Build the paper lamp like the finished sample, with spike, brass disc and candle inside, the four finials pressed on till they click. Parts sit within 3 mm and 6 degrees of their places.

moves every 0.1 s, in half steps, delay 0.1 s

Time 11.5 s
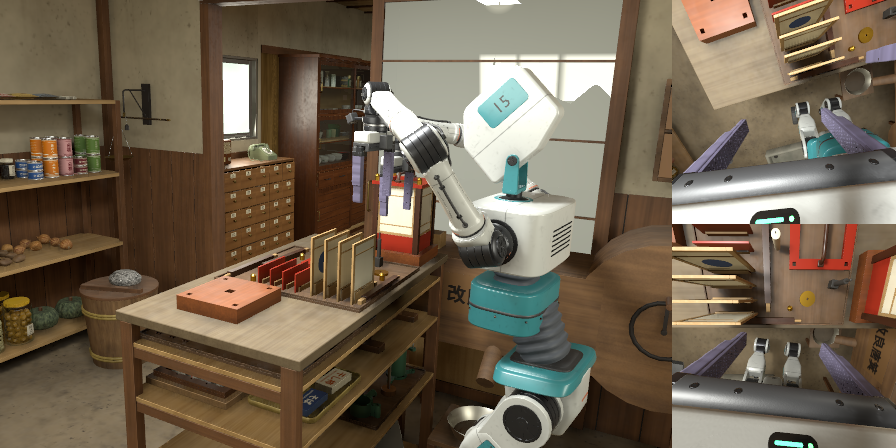C513 R548591696500600500560500580128e618537722 L525569631500600500560500580128e547529564

hold
R500496500 L500496500
R500482500e500482500 L500482500e500482500
R500466500e500464500 L500466500e500464500
R500454500e500456500 L500454500e500456500
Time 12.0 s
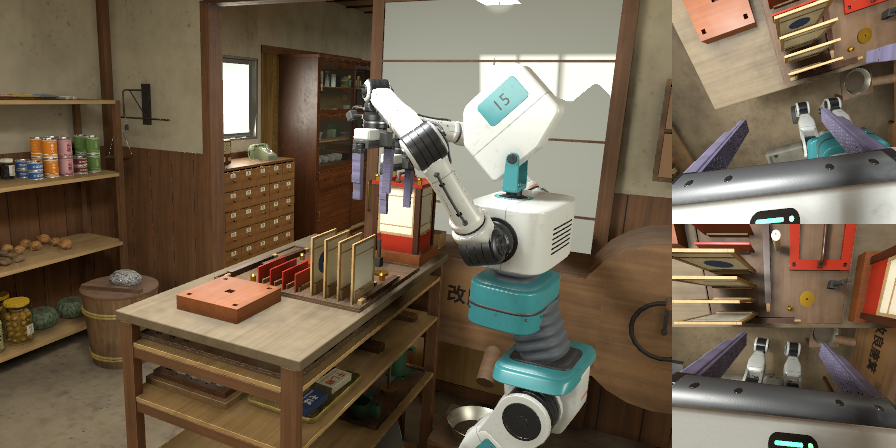C513 R548586697500600500560500580128e617533722 L525564631500600500560500580128e547525564

R502448500e500456498 L500448500e502454504
R500450500e500456498 L500450500e502456504
R500456500e500458498 L500456500e500458500
R500462500e500460500 L500462500e500460498
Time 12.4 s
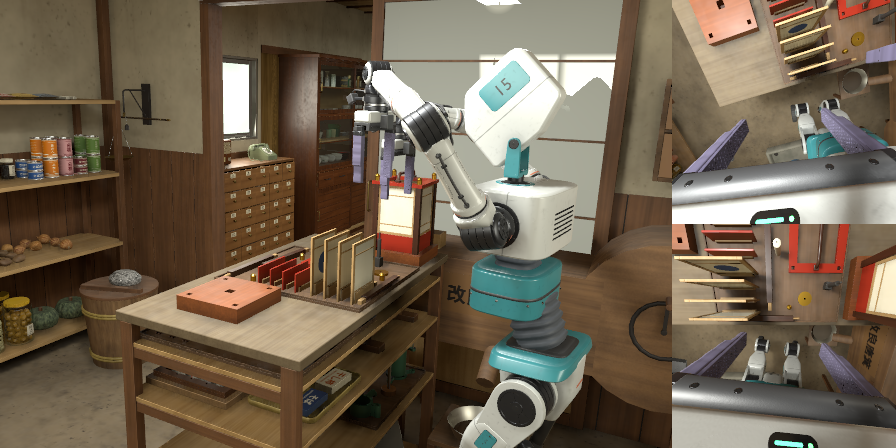C513 R548576697500600500560500580128e617524722 L525554631500600500560500580128e547515565

R500462500e500460500 L500462500e500460498
R500466500e500462502 L500466500e498462498
R500476500e500466504 L500476500e497466494
hold
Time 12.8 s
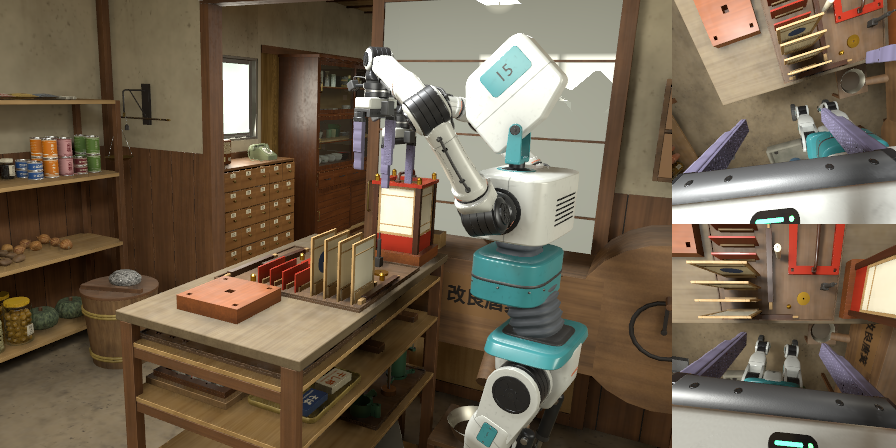C513 R548569696500600500560500580128e618515722 L525547631500600500560500580128e547507564

hold
hold
hold
hold
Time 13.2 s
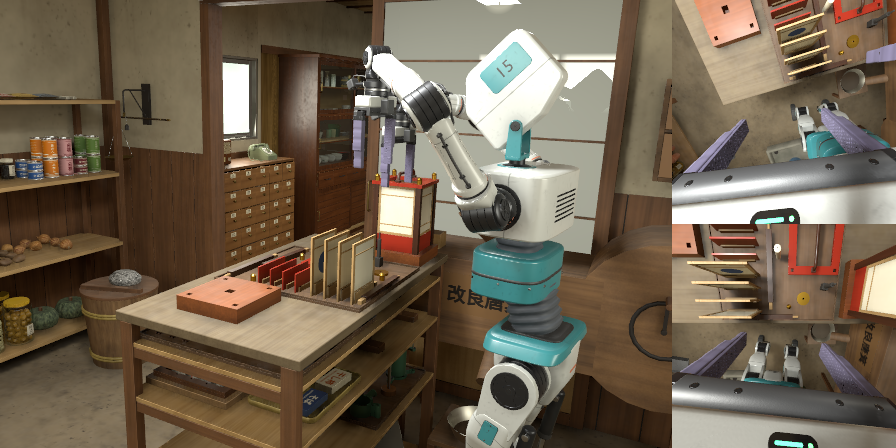C513 R548569697500600500560500580128e618515722 L525547631500600500560500580128e547507564

R498512516506510499460 L504498483500492500500
R496528535514520499460 L509498467500482500500
R493544549520528500460 L513500450500474500500
R492552561524536502500 L516500440500468500500
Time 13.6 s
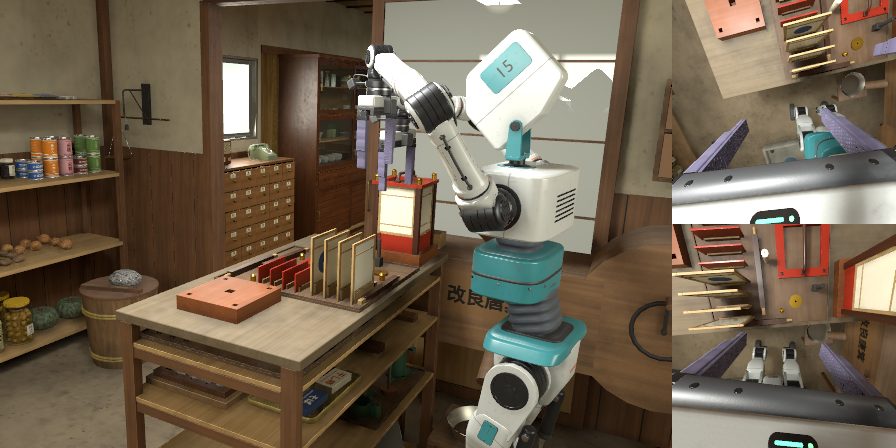C513 R547574703501600509570493571111e617515722 L527546624500600500550500587128e549508558

R491560573528542503460 L518500436500464500500
R490564577531544505460e489502491 L517500434500464500500
R488566580531544509460e485504488 L517500434500464498500
R488564580533544511460 L517500432498464498500
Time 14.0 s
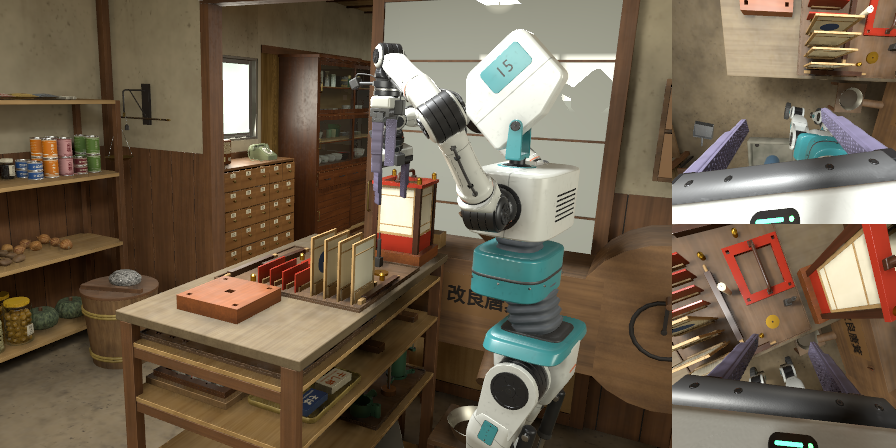C513 R545588720504595530589483542078e614517721 L531547610500600501524499597128e553513546

R490564579533544513460 L517500432498462500500e541514454
R490562577532540517472e474530505 L517498434498462500500e564502455
R491556569530536517500e474544521 L519498434498464500500e575498462
R492550563528532515500e474550525 L519498434498464500500e577498468
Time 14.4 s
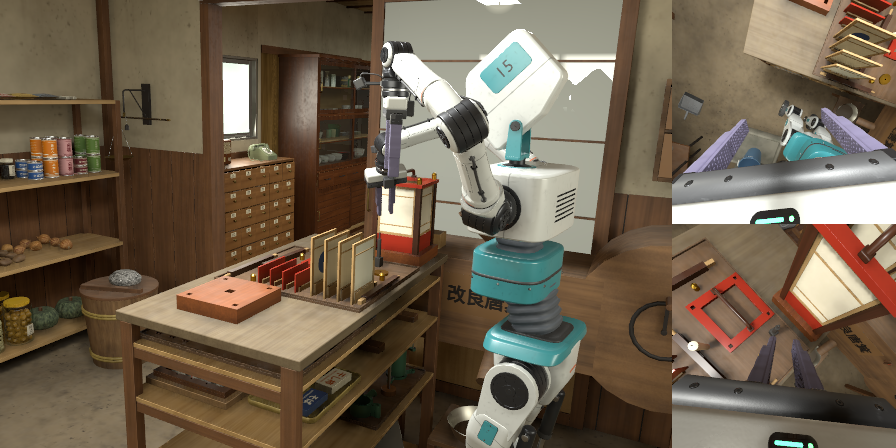C513 R543602736507586550599487508028e608524722 L535547595500600500496500600128e565515536

R493542553524526516500e480546520 L516500436500466500500e578498474
R495536545522522514500e484540516 L516500438500468498500e575498482
R496528535517516512500e487534513 L515498446498470498500e565496489
R495520527511512509500e491524507 L511498455498474500500e554496494
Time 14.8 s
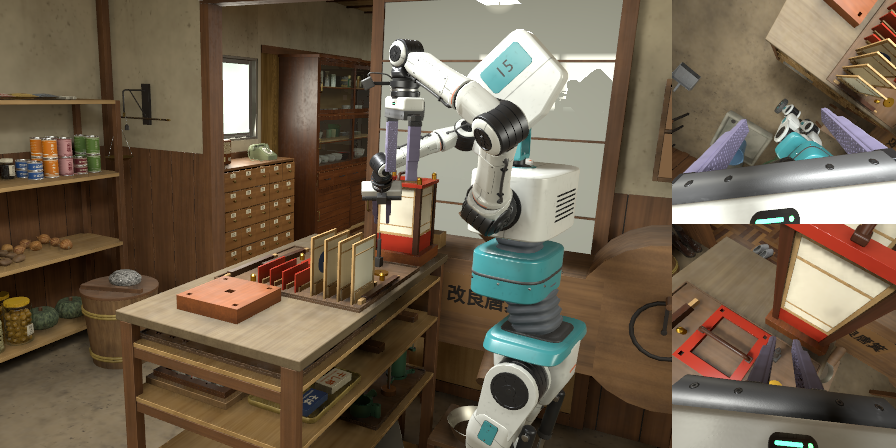C513 R542610747508578562599498490028e604533725 L538546582500600501471499596128e581515531

R497510514507506505500 L508500465498482500500e544498497
L507500473498486500500e532498501
L505500485e518498500
R500500500
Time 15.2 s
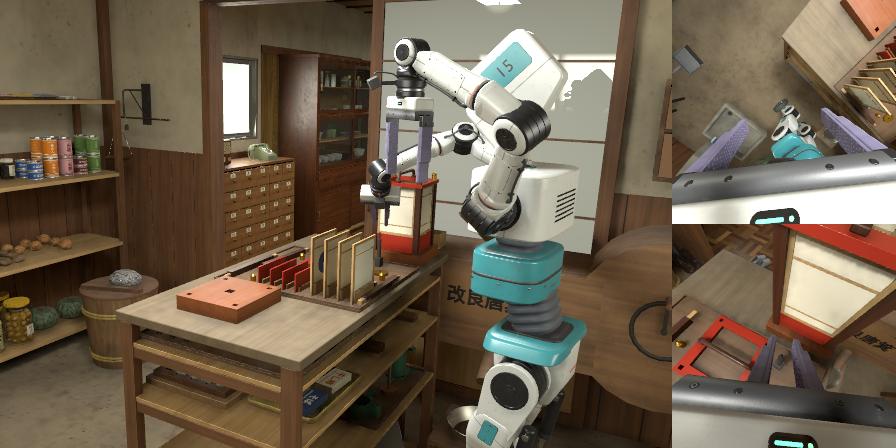C513 R541611748508576564599500487028e604534725 L540546576500600500461500592128e588515531

L498500500500500500500
hold
R500504500
R500520500
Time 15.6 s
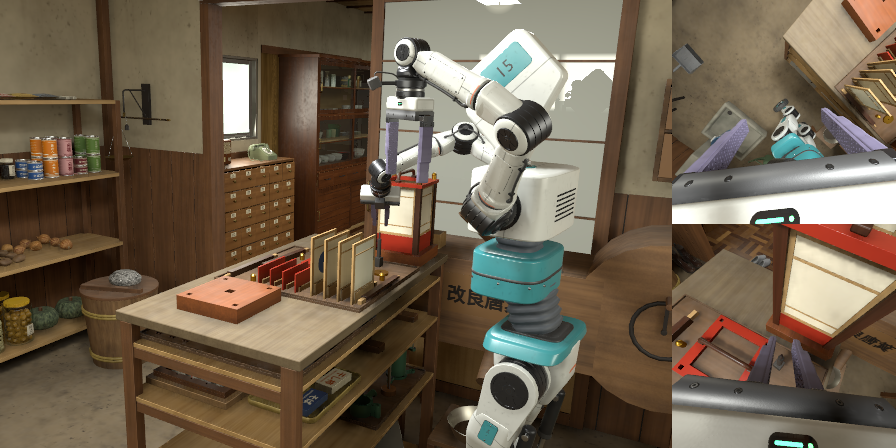C513 R541612748508576564599500487028e604534726 L540547576500600500460500592128e588515531

R500538500
R500550500e489540513
R500556500500502500500e489546515
R500554502
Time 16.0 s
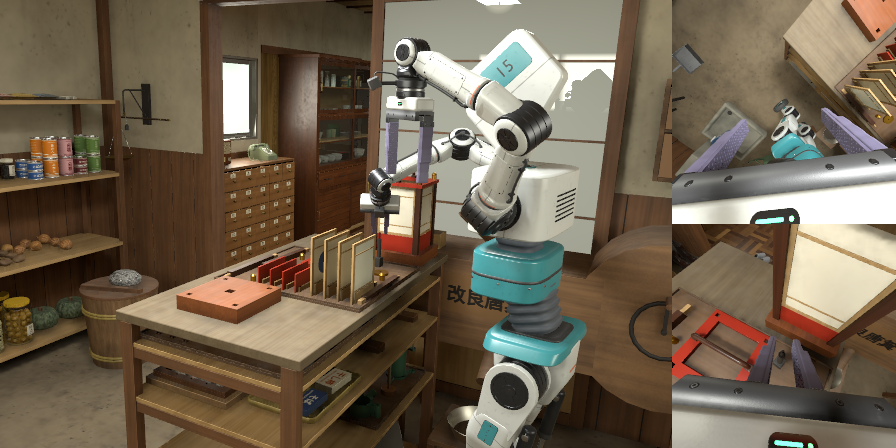C513 R542622749509576564599500487028e602542728 L540546576500600500461500592128e588515531

R500548500
R500538498
R500526500
R500514500
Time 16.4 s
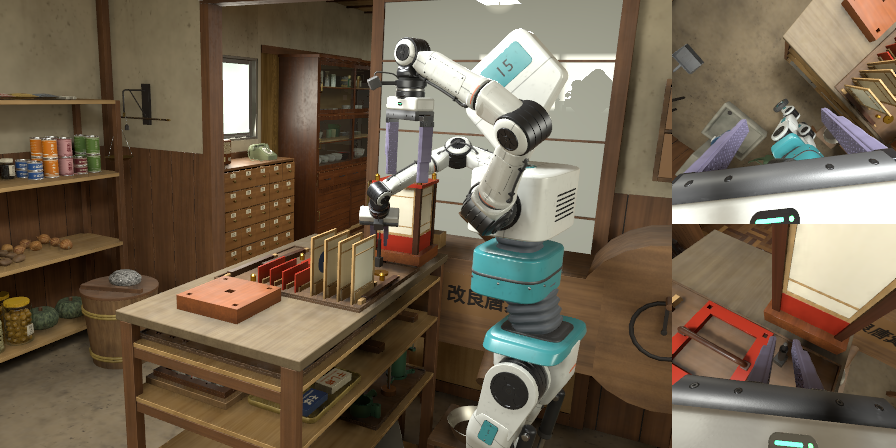C513 R542630749509576564599500486028e600547728 L540547576500600500461500592128e588515531

hold
hold
R500500500500500500472
hold
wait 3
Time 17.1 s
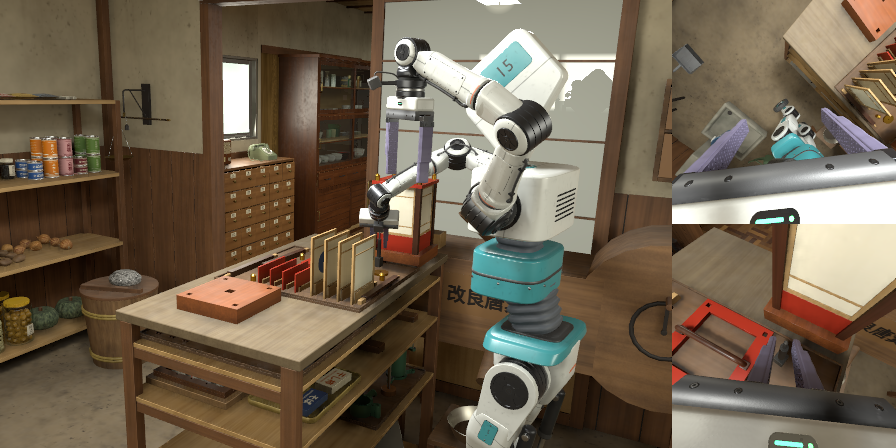C513 R541631749509576564599500486022e600547728 L540546576500600500461500592128e588515531

hold
R500496500
R500474498498498500500
R498448496498494498500
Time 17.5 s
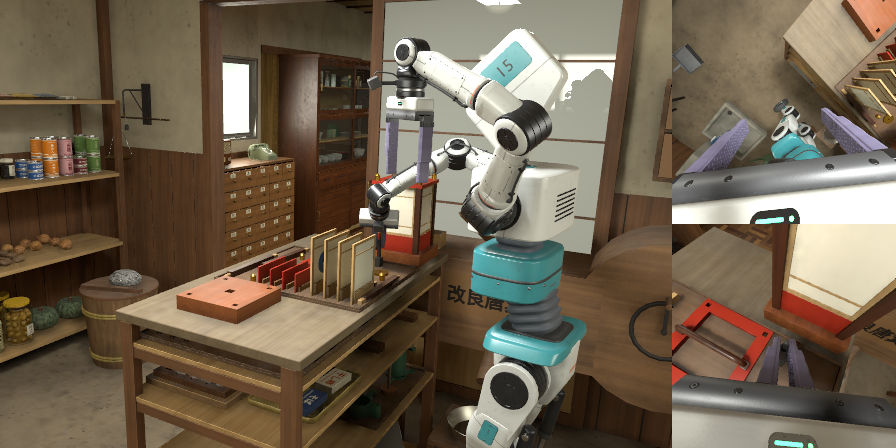C513 R541629748508577564599500487013e600546728 L540547576500600500461500592128e588515531

R493424489494486497500e522452504
R488414479489476495500e531444505
R485414473485470495500e535448510
R485422471487466495500e533458511
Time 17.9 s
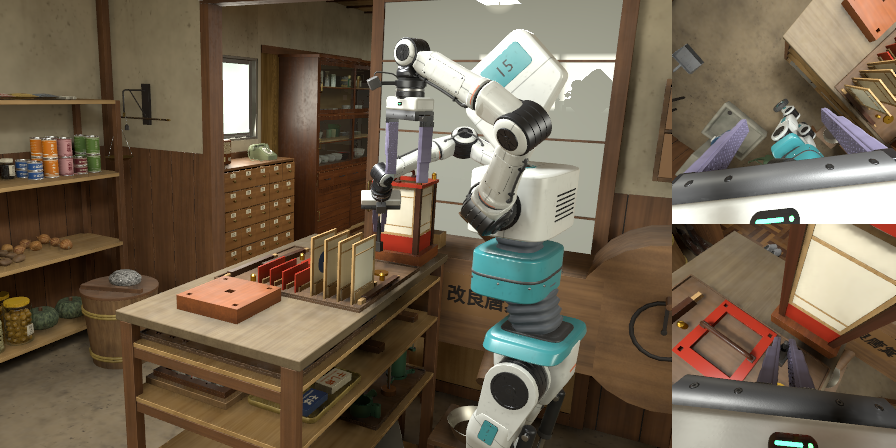C513 R539612744500581558600497504013e606535730 L540546576500600500461500592128e588515531

R483428472488466497500e533464511
R483430474490466497500e531468509
R483430472490464499500e529472509
R483432472492464501500e529474507
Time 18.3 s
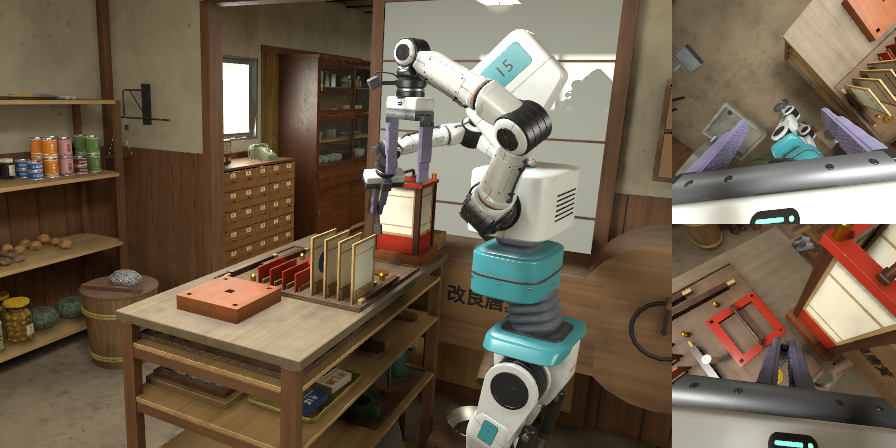C513 R535596738487586549595496531013e613528732 L540546576500600500461500592128e588515531

R483432472492464501500e527478505
R483432472494464501500e523480506
R483434474496464500500e521482504
R485438473496466502500e519486504
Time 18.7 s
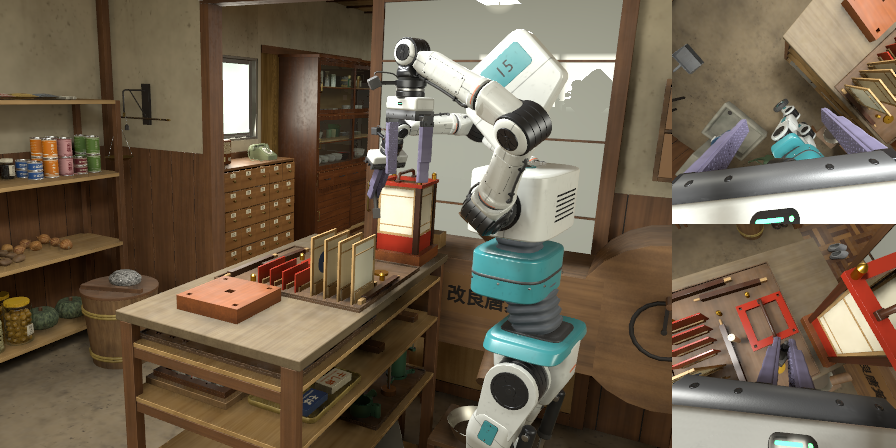C513 R532582732475588540583499556013e619524733 L540546576500600500461500592128e588515531

R488446477496470504500e516488502
R488454481498476504500
R490462485500480502500
R493470487500486502500
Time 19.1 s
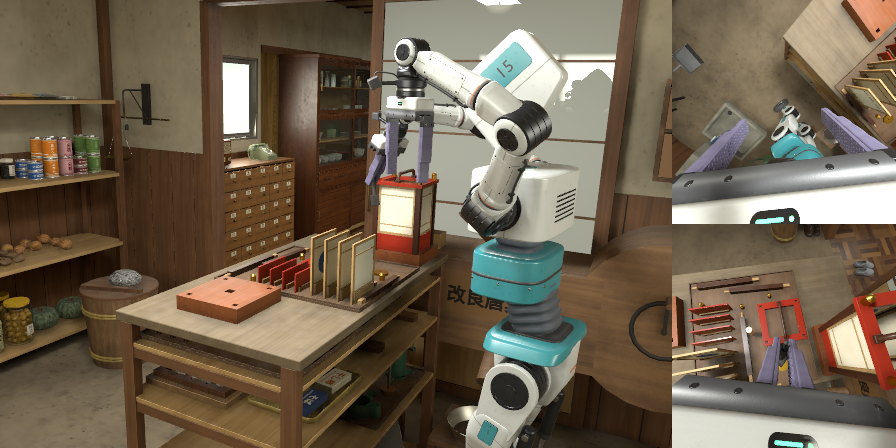C513 R529571728465588533571501571013e622522734 L540546576500600500461500592128e588515531

R497484492500492502500
hold
hold
hold
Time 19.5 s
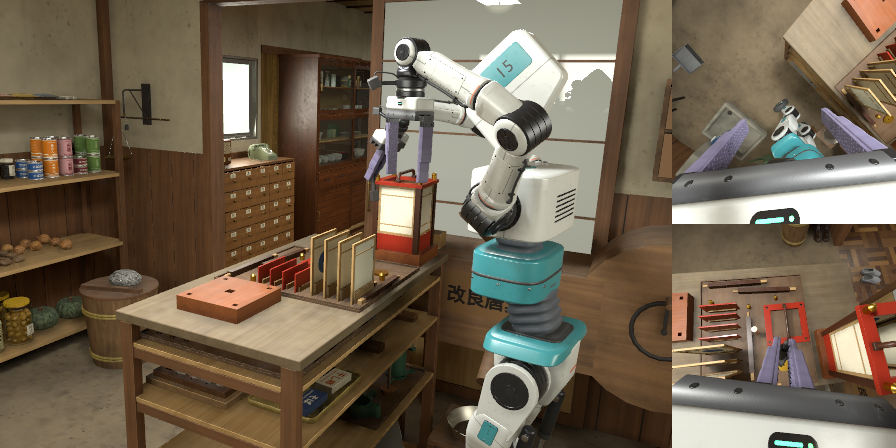C513 R529569727463588532568502573013e622521734 L540546576500600500461500592128e588515531

B500500502
B501500506
B501500513
B502500521
L502500498 B503500528
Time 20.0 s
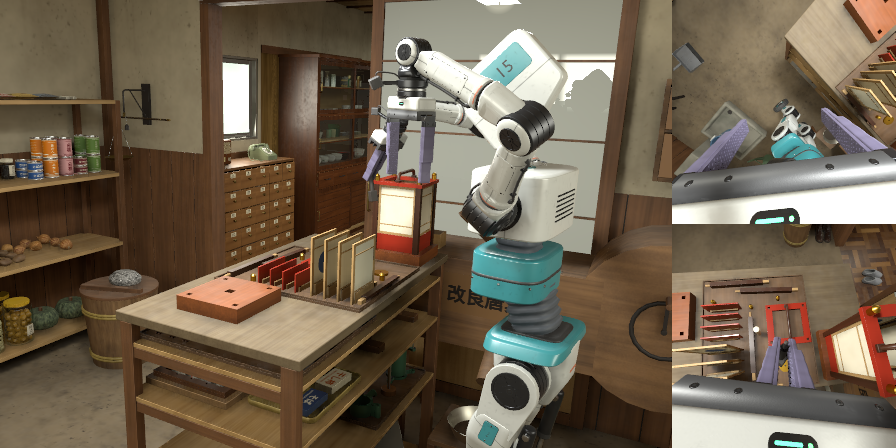C513 R526569724463588531566502575013e618521734 L541546574500600500458500591128e591515529

R498498498 B503500535
B504500541
B505500547
L500500498 B505500553
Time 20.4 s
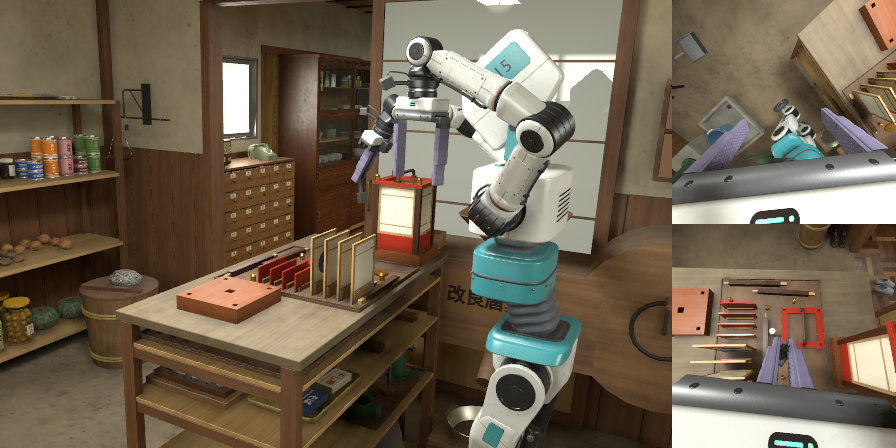C513 R514569712460588526557502582013e603521731 L547546564500600500448500585128e603515526

B505501558
R502498498 B506501563
B507500567
R500500498 L500500500 B507500571
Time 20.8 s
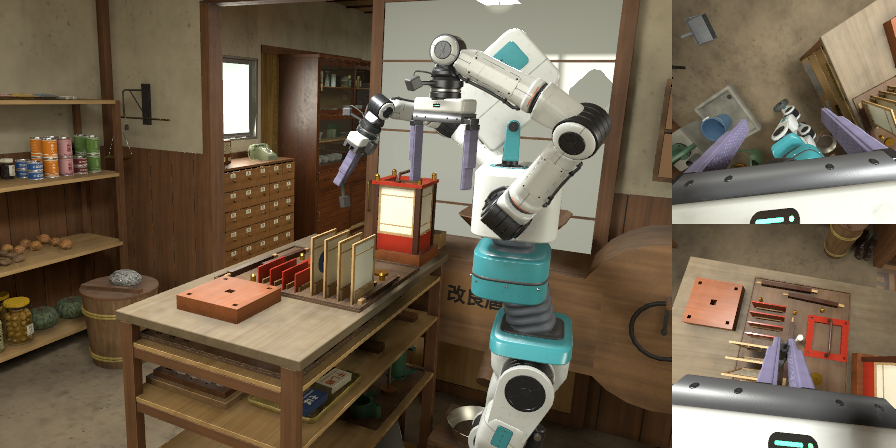C513 R499569689456588518541502591013e582521725 L558546550500600500433500575128e621515523

B507501575
B507501578
B507500580
B508500582
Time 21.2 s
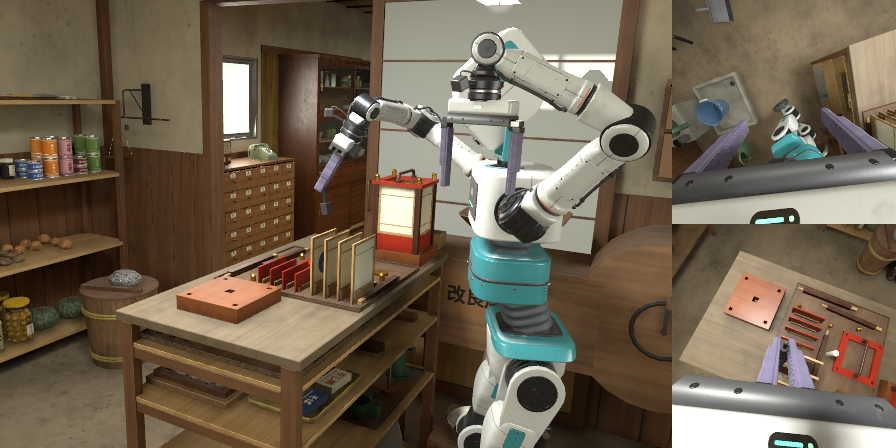C513 R486570658453588508519502598013e559521711 L576547536500600501418500557128e643515524

B508501583
B508501583
B508501583
B508500582
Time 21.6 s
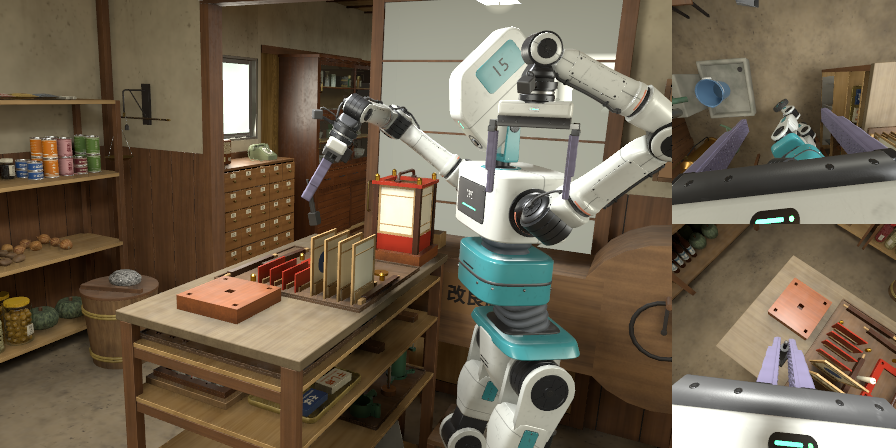C513 R481570621452588496494502600013e537521691 L598547525500600500406500535128e667515531

B507500581
R500498500 B507501579
L502500500 B507501576
B507500572
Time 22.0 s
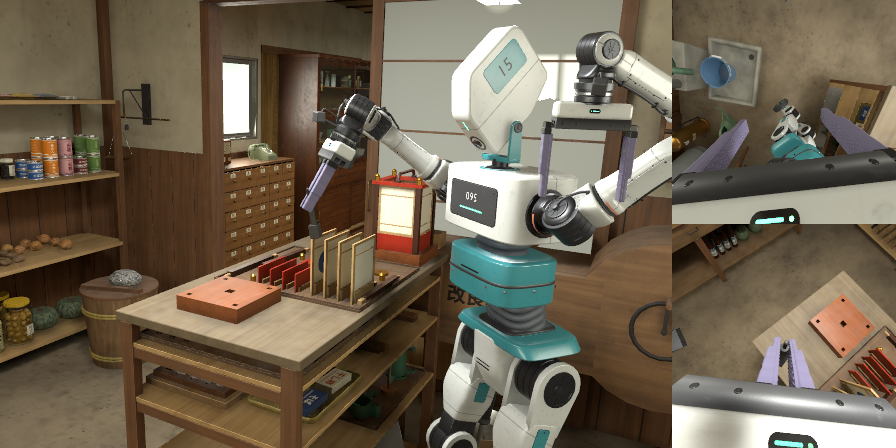C513 R485569585455588484470502595013e523521667 L622546521500600500401500511128e687515543

R500498502 B507500569
B507500565
B506501560
B505501555
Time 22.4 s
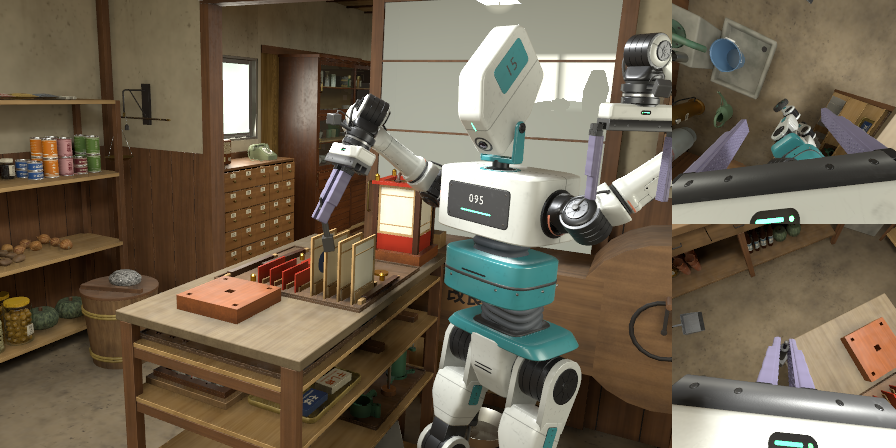C513 R494569556459588475451502587013e515521645 L642546522500600500401500490128e700515556

L500500500 B504500549
R500498502 B504500543
B504500537
B503500530
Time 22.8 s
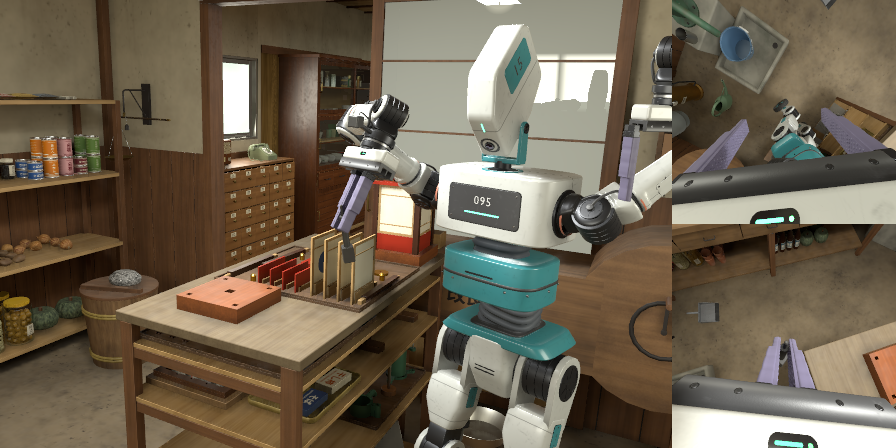C513 R505569538463588469439502579013e512521630 L656546525500600500403500476128e708515567

R500500500 B502500523
B501500516
R498498504 L498500500 B501500510
B502500503
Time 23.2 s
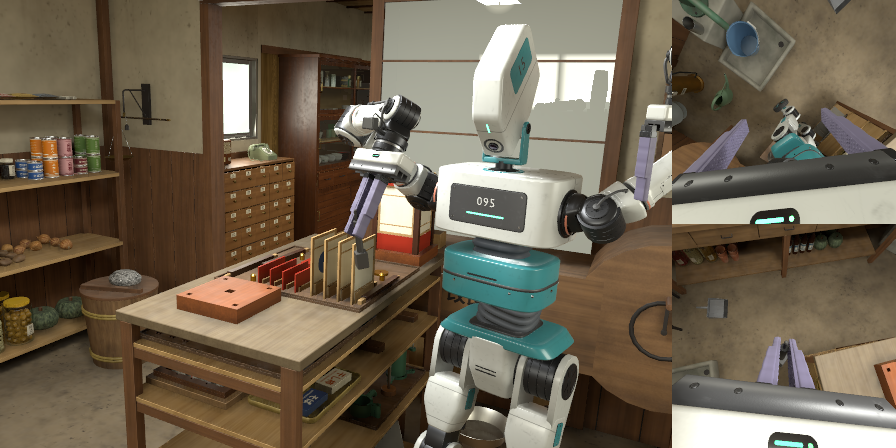C513 R510569530465588467434502575013e512521624 L662546527500600500405500469128e711515571

B510500500
B522500499
B534500500
R495504494 B545500500
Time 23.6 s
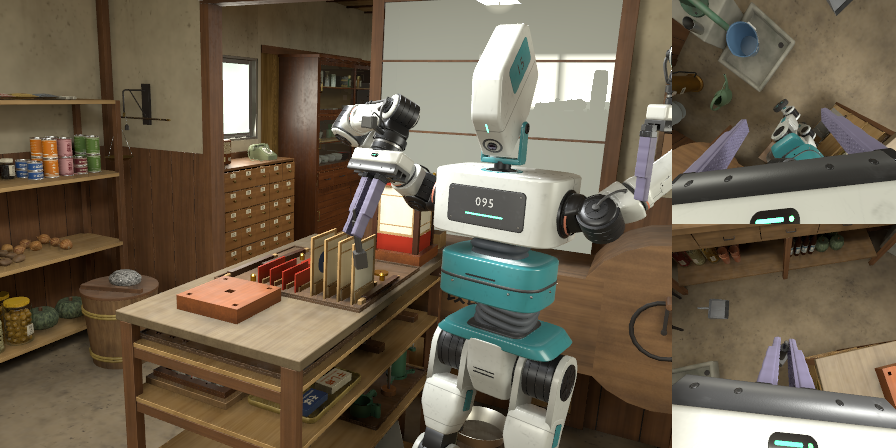C513 R506569526465587466433502575013e506521618 L658546523499600500405499469128e705515565

B554500500
B560500500
B562500500
B562500500
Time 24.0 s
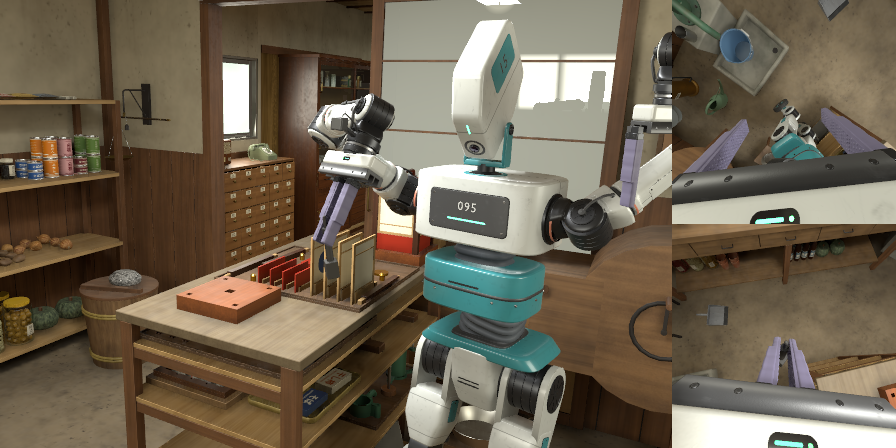C513 R490569508465588467433502575013e489521599 L641547505500600500405500469128e688515546

B560500500
B555500500
B547500500
B536500500
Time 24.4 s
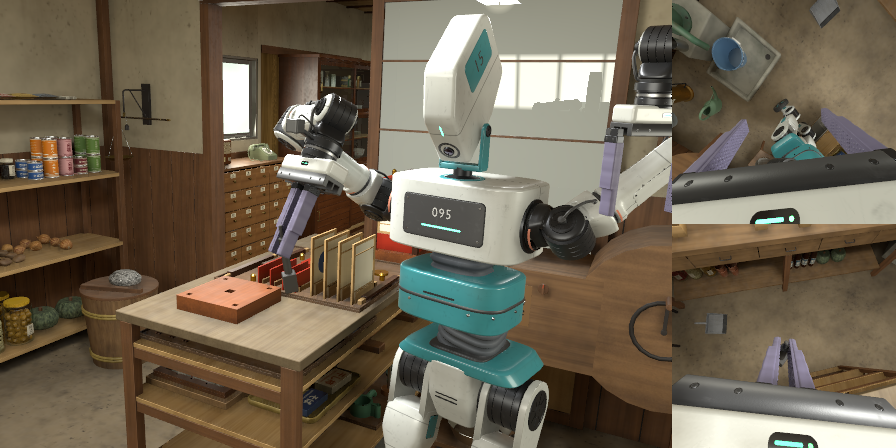C513 R472570488465588467433502575013e473521580 L624547485500600500405500469128e672515528

B525500500
B513500500
L502498504 B503500498
B499500493
